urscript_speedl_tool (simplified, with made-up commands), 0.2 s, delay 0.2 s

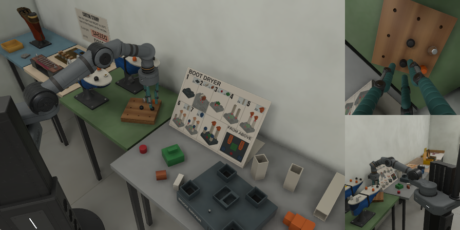R -147 914 1191, 0 100 -1, -76 1 65, 35. Base. Camera 992, -3 65 76, 100 4 0

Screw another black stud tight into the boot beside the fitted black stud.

speedl(in_tool([-0.003, 0.002, 0.054, 0.00, 0.00, 0.00]), a=5)
rq_move(186)
set_base([0.000, 0.000, 0.00])
